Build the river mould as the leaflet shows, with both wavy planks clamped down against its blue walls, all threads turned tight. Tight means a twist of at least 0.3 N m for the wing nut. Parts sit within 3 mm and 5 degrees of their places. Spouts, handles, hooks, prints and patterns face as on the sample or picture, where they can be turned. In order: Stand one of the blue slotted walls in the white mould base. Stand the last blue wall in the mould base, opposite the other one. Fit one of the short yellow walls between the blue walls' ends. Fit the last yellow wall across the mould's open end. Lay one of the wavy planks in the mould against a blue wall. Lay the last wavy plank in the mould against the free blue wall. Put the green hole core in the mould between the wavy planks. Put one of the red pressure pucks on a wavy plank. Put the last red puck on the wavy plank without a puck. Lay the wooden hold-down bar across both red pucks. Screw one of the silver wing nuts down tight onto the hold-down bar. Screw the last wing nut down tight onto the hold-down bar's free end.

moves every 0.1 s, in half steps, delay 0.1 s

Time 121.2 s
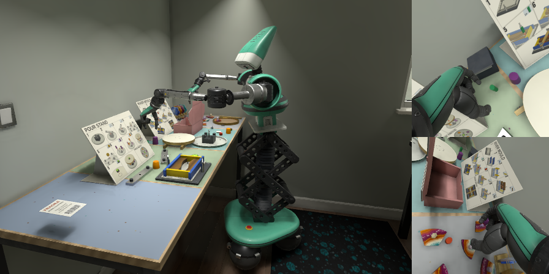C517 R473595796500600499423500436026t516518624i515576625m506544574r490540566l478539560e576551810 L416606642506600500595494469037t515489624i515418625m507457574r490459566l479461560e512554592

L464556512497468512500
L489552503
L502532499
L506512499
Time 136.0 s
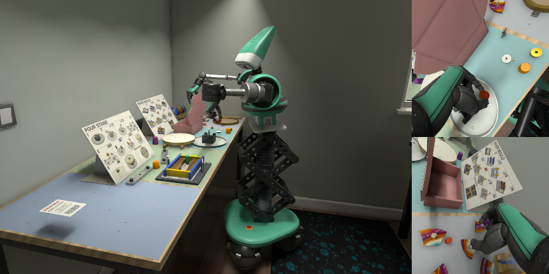C517 R473596796500600499423499436026t516518624i515576625m506544574r490540566l478539560e576552810 L517608693535591480575460447011t515473624i516440626m507456566r490459559l479460554e507549607

L453500371481458510500e543490408
L453502371481458510500e549494411
L453504371482458508500e553494418
L453504371481458510500e555498425
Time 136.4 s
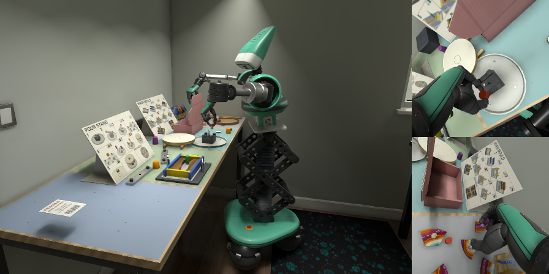C517 R473596796500600499423499436026t516518624i515576625m506544574r490540566l478539560e576552810 L507608667536591480588460476010t515473624i516440626m507456566r490459559l479460553e516547587

L451502371481458510500e555500435
L454502369481458510500e555504444
L454502369481458510500t501494499i501505499m499500501r499500501l500500501e553504451
L452500369481460510500
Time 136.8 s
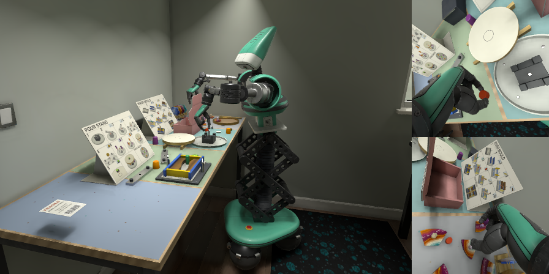C517 R473595796500600499423499436026t516518624i515576625m506544574r490540566l478539560e576552810 L497608641537591480593464508010t515473624i516440626m507456566r490459559l479460553e528546572

L454502369481460510500
L454504369481458510500
L454504369483458510500
L454502369483458512500
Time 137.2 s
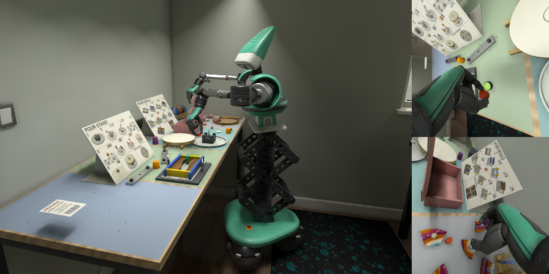C517 R473595796500600499423499436026t516518624i515576625m506544574r490540566l478539560e576552810 L486608615537591480588473538010t516473624i516439626m506456567r490459560l478460554e539548564

L456500370484458515500t500495499i501506498e519502490
L456500368490456522500e526502488
L458500368497456530500
L461506367502456535500
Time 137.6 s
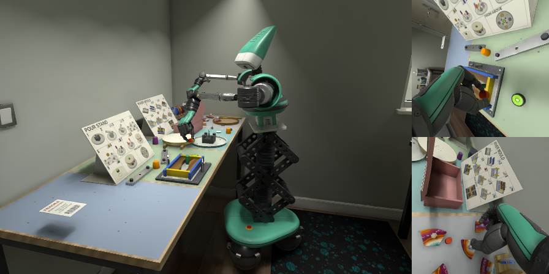C517 R473595796500600499423499436026t516518624i515576625m506544574r490540566l478539560e576551810 L476608590531594484575486565010t516473624i516439626m506456567r490459560l478460554e547549559

L461510367507456539500
L465526376509458537500
L470546394510464533500
L484556432507478522500
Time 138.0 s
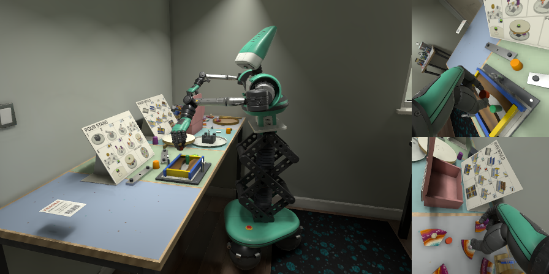C517 R473595796500600499423499436026t516518624i515576625m506544574r490540566l478539560e576551810 L466612565510599497554497584010t516473624i516439626m506456567r490459560l478460554e556552556

L496554468505490514500
L502536492
L504514499499500504500
hold
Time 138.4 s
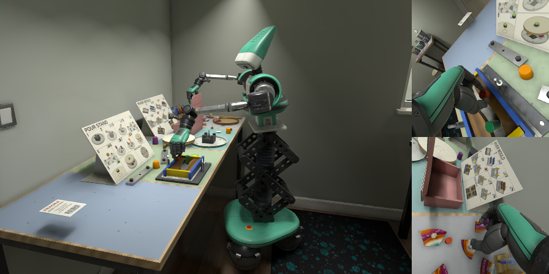C517 R473595796500600499423500436026t516518624i515576625m506544574r490540566l478539560e576551810 L464620559502600501548498587010t516473624i516439626m506456567r490459560l478460554e559554555

L504502499
L502504499498500500500
L504510501491500496500
L505516503483500494500
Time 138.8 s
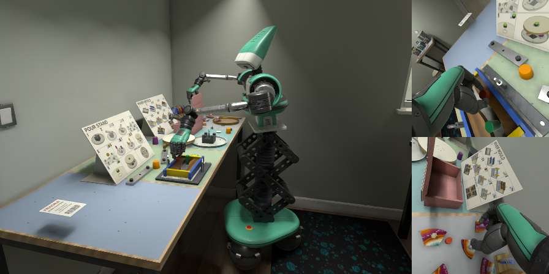C517 R473595796500600499423499436026t516518624i515576625m506544574r490540566l478539560e576551810 L464621559502600499549500587010t516473624i516439626m506456567r490459560l478460554e559554555

L505518503487500495500
L502516500
L502514499
L504510499
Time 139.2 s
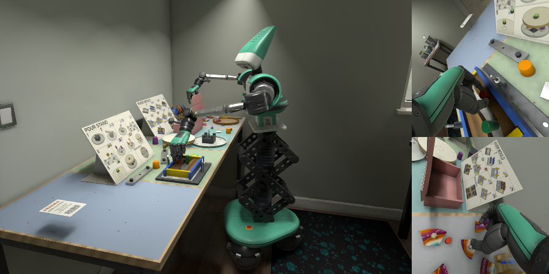C517 R473595796500600499423500436026t516518624i515576625m506544574r490540566l478539560e576551810 L464624559505600492549505587010t516473624i516439626m506456567r490459560l478460554e556555556

L504506501
hold
hold
hold
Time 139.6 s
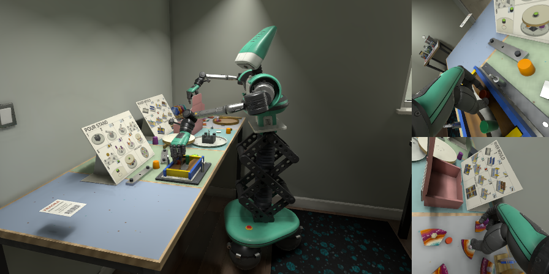C517 R473595796500600499423499436026t516518624i515576625m506544574r490540566l478539560e576551810 L465625559505600492549505587010t516473624i516439626m506456567r490459560l478460554e555555556

Lt501496499i500504499
Lt500499500i500501500
Lt500501500i500499500
Lt500502500i500499500
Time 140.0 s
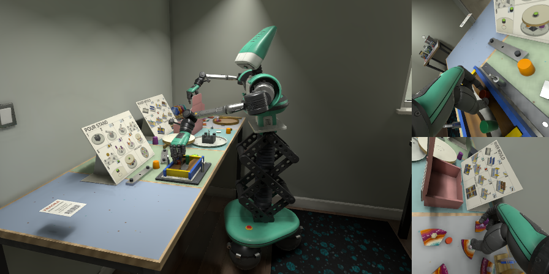C517 R473595796500600499423499436026t516518624i515576625m506544574r490540566l478539560e576551810 L465625559505600492549505587011t515473624i516438626m506456567r490459560l478460554e555555556

Lt500502500i500498500
Lt500503500i500498500
Lt500505500i500493500m500500501r500500501l500500501
Lt500503500i499493500m500501503r500501503l500500502
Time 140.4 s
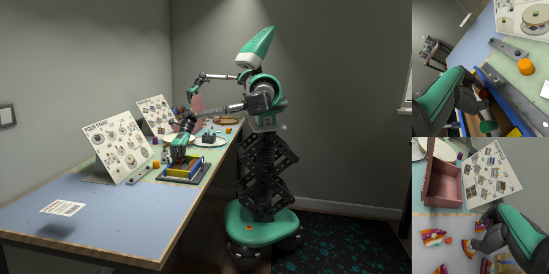C517 R473595796500600499423500436026t516518624i515576625m506544574r490540566l478539560e576551810 L465625559505600492549505587015t515476624i516436626m506456567r490459560l478460554e555555556

Lt500501500m500500505r500502503
Lt500499500m500500505r500501503l500500502
Lm500500502
Lm500500502r500500502l500500502
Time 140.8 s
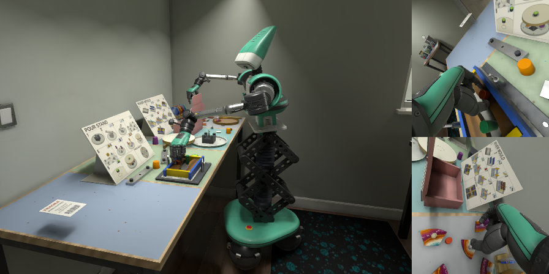C517 R473595796500600499423499436026t516518624i515576625m506544574r490540566l478539560e576551810 L465625559505600492549505587020t515477624i515429626m506457572r490460564l478460557e555555556

Lm500500502r500500502
Ll501500501
hold
R504504499t500497500i500503500 L502496499l501501501
R509516498t500491500i500509500 L504480499
R513536497 L504462501500502500500
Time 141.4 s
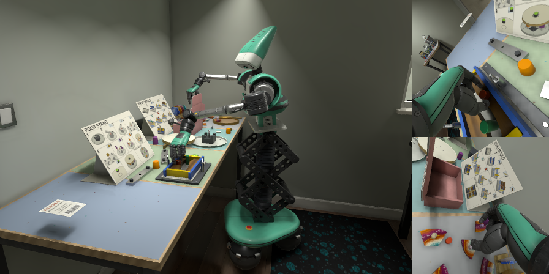C517 R473596796500600499423499436028t516517624i515577625m506544574r490540566l478539560e576551810 L465624559505600492549505587019t515477624i515429626m506457574r490460566l479460559e555555556

R521562497 L509444506500512500500
R526584494 L513434514502528500500
R530596495 L518440519504546501500
R530594495 L519452523506560501500
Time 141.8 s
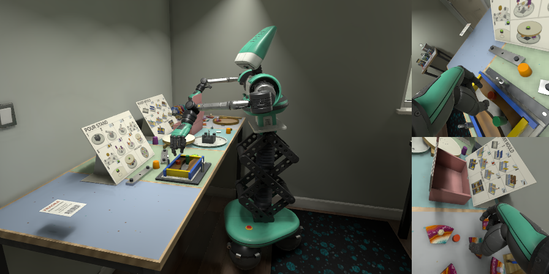C517 R477610795500600499423500436039t516509624i515584625m506544574r490540566l478539560e579551810 L466613561504600492560504580019t515477624i515429626m506457574r490460566l479461559e560553555

R524574496501500502500 L520462526506568501500
R517550496 L524466529506568501500
R511524499 L526468529506568501500e543510500
L525470531506570501500e533514500
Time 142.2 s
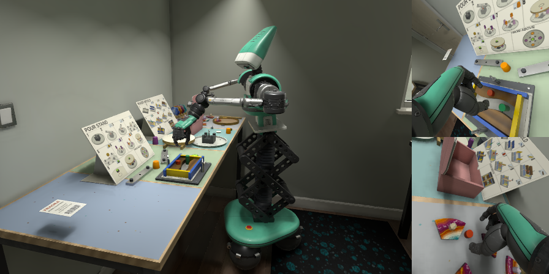C517 R481623794499600499423499436040t516509624i515585625m506544574r490540566l478539560e581551810 L470605567500600496590502544019t515477624i515429626m506457574r490460566l479461559e575554553

R502500499e485512501 L524474535506570499500e522514501
R500498500e482502500 L524474535506568499500
Re481502502 L525476533505566497500e498498501
L525480531505562497500e485500501
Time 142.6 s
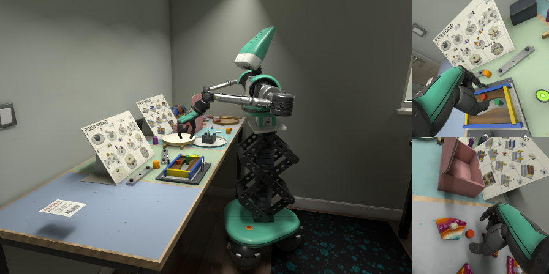C517 R481623794499600499423499436040t516509624i515585625m506544574r490540566l478539560e581551810 L474599574499600500600501496019t515477624i515429626m506457574r490460566l479461559e584556553

L520486526503548497500
L513490515502532499500
L506496510502518499500
L505500503
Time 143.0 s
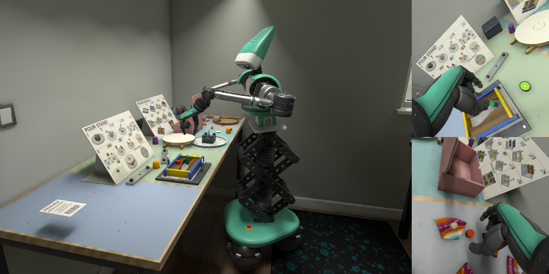C517 R481624794499600499423499436040t516509624i515585625m506544574r490540566l478539560e581551810 L478596579501600502594500466019t515477624i515429626m506457574r490460566l479461559e584557553

hold
L504500499
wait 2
R502500499
R503500497
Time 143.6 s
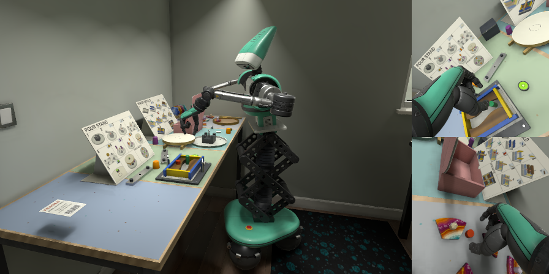C517 R481624794499600499423499436040t516509624i515585625m506544574r490540566l478539560e581551810 L478596579501600502593500465019t515477624i515429626m506457574r490460566l479461559e584557553

hold
hold
hold
R504512501t500507500i500494500
R504524501
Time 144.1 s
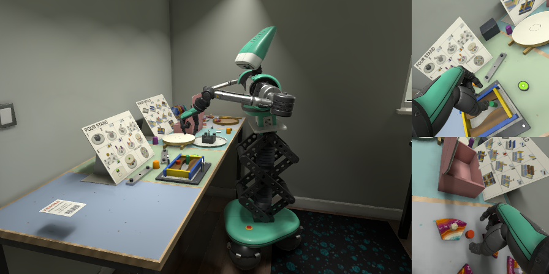C517 R481624794499600499423499436040t516509624i515585625m506544574r490540566l478539560e581551810 L478596579501600502594499465019t515477624i515429626m506457574r490460566l479461559e584557553

R504534501
R504538501t500504500i500495500
R504538501i500495500
R504530501t500503500i500495500
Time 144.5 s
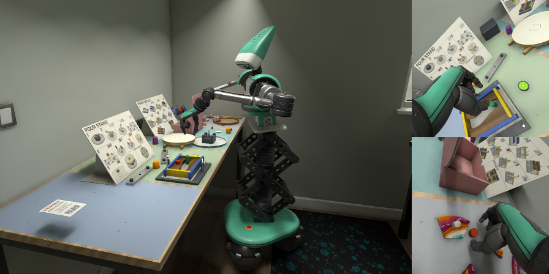C517 R481630794499600499423499436029t515516624i515578625m506544574r490540566l478539560e579552810 L478596579501600502594499465019t515477624i515429626m506457574r490460566l479461559e584557553

R504518501t500503500i500496500
Rt500504500i500496500
Rt500504500i500496500
R502500499t500504500i500496500
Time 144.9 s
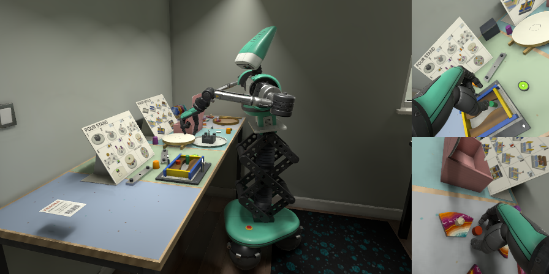C517 R481634794499600499423499436023t515520624i515572625m506544574r490540566l478539560e578553810 L478596579501600502594499465019t515477624i515429626m506457574r490460566l479461559e584557553

Rt500504500i500496500
Rt499504500i499496500
Rt499504500i499496500
Rt500504500i500496500
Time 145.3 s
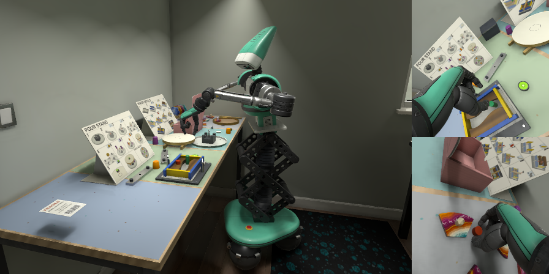C517 R481634794499600499423499436016t515524624i515568625m506544574r490540566l478539560e578553810 L478596579501600502594499465019t515477624i515429626m506457574r490460566l479461559e584557553

Rt500505500i500495500
Rt500505500i500495500
Rt500505500i500495500
Rt500503499i500496499
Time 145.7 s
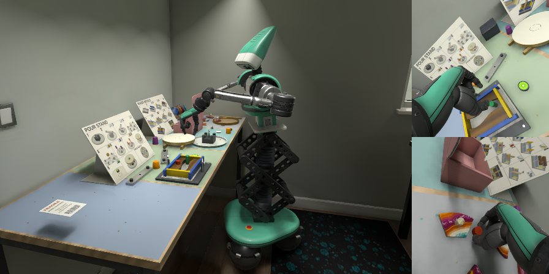C517 R481634794499600499423499436010t515529625i515564626m506543574r490540566l478539560e578553810 L478596579501600502594499465019t515477624i515429626m506457574r490460566l479461559e584557553

R502498500t501507497i502492497m500500498r500500498l501501498
R502480500t501509497i502491497m500500497r500500497
R502456500i501492498m500500497l501501497
R504422499t500508499i500493499m500500497r500500497
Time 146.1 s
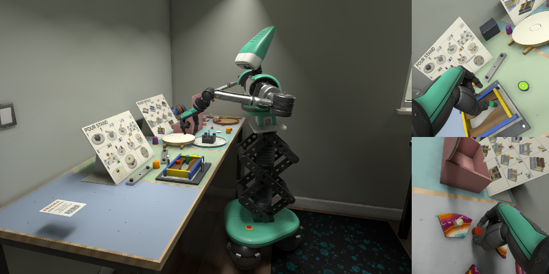C517 R481631794499600499423499436009t515529624i516562625m506544572r490540564l479540558e578552810 L478596579501600502594499465019t515477624i515429626m506457574r490460566l479461559e584557553

R504394499i500494499m500500497r500500497l500500498
R502380499t501506499m500500497l500500498
R502386500m500500497r500501497l500500498e498504501
R502410500m500500497l500501498
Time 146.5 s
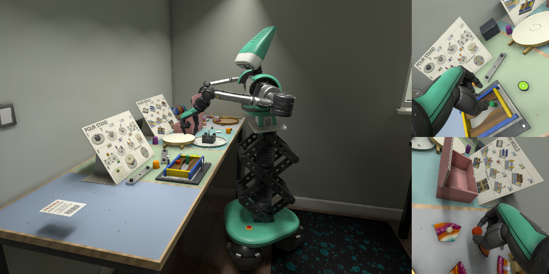C517 R481609794499600500423499436009t515529625i515563626m506544568r490540561l479540555e583549809 L478596579501600502594500465019t515477624i515429626m506457574r490460566l479461559e584557553

R502436500i501494498
R504470499r499501500
hold
Rm500500501
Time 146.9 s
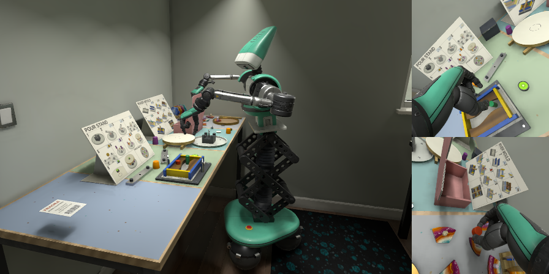C517 R481598794499600500423499436009t515529625i515563626m507544566r490542559l479541553e585549809 L478596579501600502594499465019t515477624i515429626m506457574r490460566l479461559e584557553

R502500500
Rt500506499 B500501501
B499505511
B498512528
B497519546
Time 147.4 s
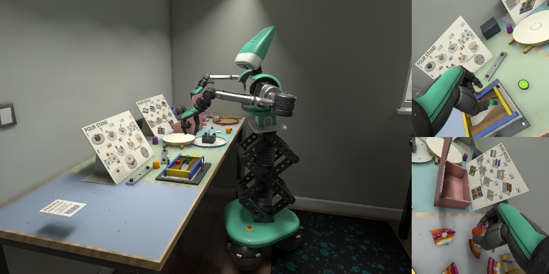C517 R479598791499600499424499435009t515529625i515563625m507544567r490542559l478541553e584549809 L480595576501600502594499466019t515477624i515429626m506457574r490460566l479461559e585556552

B497524556
R504498493 B497524556
B498520546
B498512528
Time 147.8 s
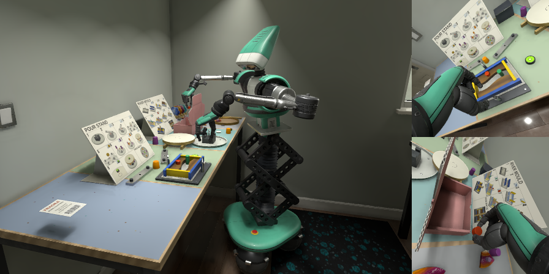C517 R465598762499600500435500424009t515529625i515563626m507544567r490542559l478541553e566549798 L499596550501600503598500481019t515477624i515429626m506457574r490460566l479461559e605557544

B499506514
B500507518
B502515535
B502522551
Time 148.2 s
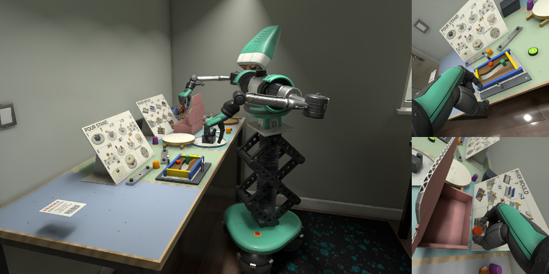C517 R460598753499600499440499420009t515529625i515563625m507544567r490542559l478541553e559549792 L507595543501600502599499487019t515477624i515429626m506457574r490460566l479461559e615557541

B502526556
B502524552
B501518539
B500509521
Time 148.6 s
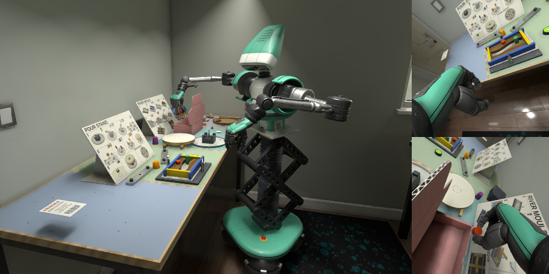C517 R451597719499600500453500412009t515529625i515563625m507544567r490542559l478541553e542549775 L529596519500600503600500503019t515477624i515429626m506457574r490460566l479461559e635557536

hold
hold
L499500504498500500500
hold
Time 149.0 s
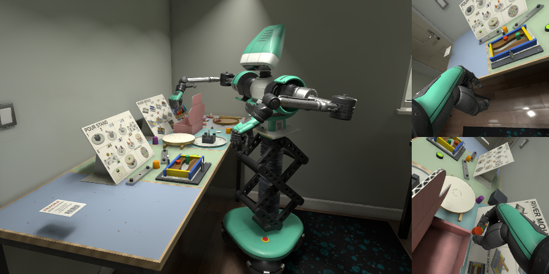C517 R450598717500600499455499411009t515529625i515563625m507544567r490542559l478541553e539549771 L532595518500600502600500505019t515477624i515429626m506457574r490460566l479461559e640557536

hold
hold
hold
hold
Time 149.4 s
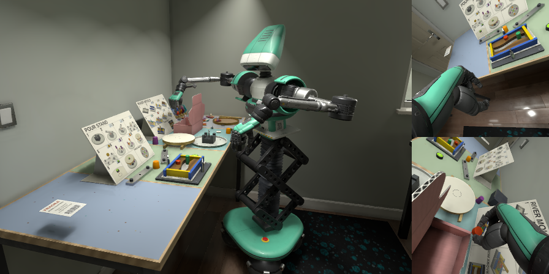C517 R450598716500600499455499411009t515529625i515563625m507544567r490542559l478541553e539549771 L533596517500600502600500505019t515477624i515429626m506457574r490460566l479461559e640556536

hold
Re482496491
hold
Re480492491
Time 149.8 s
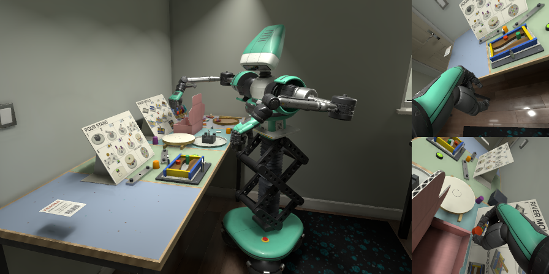C517 R450598716500600499455499411009t515529625i515563626m507544567r490542559l478541553e539548771 L532596518500600502600499505019t515477624i515429626m506457574r490460566l479461559e640557536

R502498500e480486491
Re480486491
Re482488491
Re480490491
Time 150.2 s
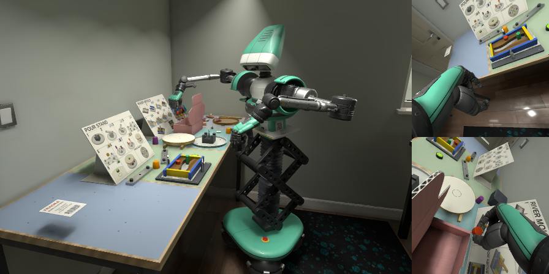C517 R450598716500600499455499411009t515529625i515563625m507544567r490542559l478541553e539543771 L532595518500600502600500505019t515477624i515429626m506457574r490460566l479461559e640557536

Re482490491
R504500501e483488492
Re482484489
Re482478487
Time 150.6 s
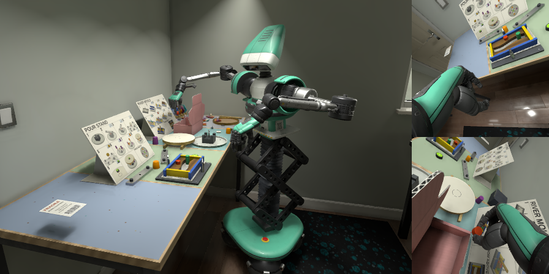C517 R450598716500600499454499411009t515529625i515563625m507544567r490542559l478541553e538537769 L532596518500600502600500505019t515477624i515429626m506457574r490460566l479461559e640557536

Re480472483
Re480468481
R504500499500498500500e478472480
hold
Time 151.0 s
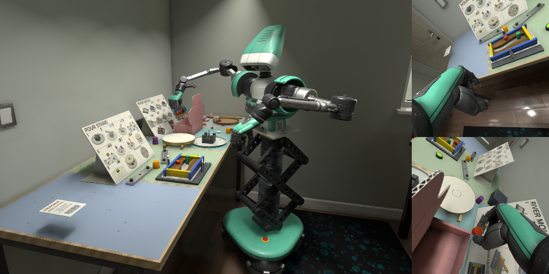C517 R450598716500600499454499411009t515529625i515563626m507544567r490542559l478541553e537528766 L532596518500600502600499505019t515477624i515429626m506457574r490460566l479461559e640557536

Rt502506498i501495499l500500501
hold
hold
hold
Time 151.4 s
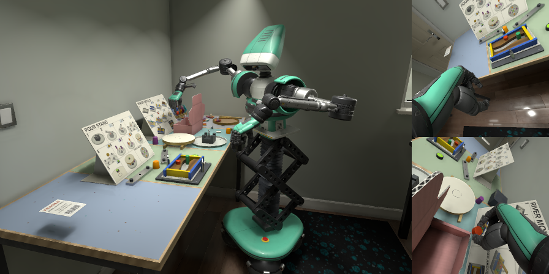C517 R450598716500600499455499411009t516530624i516563626m507544567r490542559l478541554e537526765 L532596518500600502600500505019t515477624i515429626m506457574r490460566l479461559e640557536

Re490530508
R507500504e490548514
Re492556517
Rt499505499e490556514
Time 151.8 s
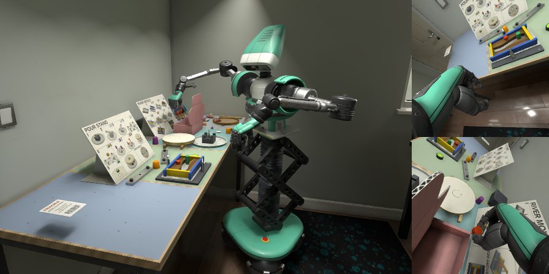C517 R450598716500600499455499411009t516530624i516563626m507544567r490542559l478541554e537529767 L532596517500600502600499505019t515477624i515429626m506457574r490460566l479461559e640557536

R504502501502500500500e487550509
R504502501e486550507
Re486548505
Re486548505
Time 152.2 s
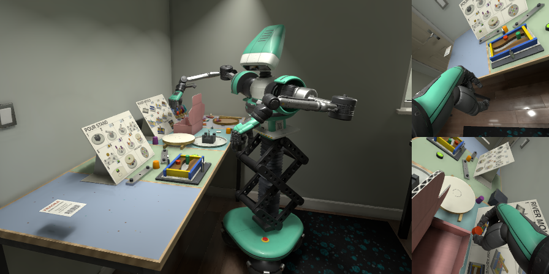C517 R450598716500600500455499411009t515530624i516563626m507544567r490542559l478541554e538537769 L532596517500600502600499505019t515477624i515429626m506457574r490460566l479461559e640557536

R505502503500500500500e483544502
Re482538500
R504504501e480536497
R502502484e478538497
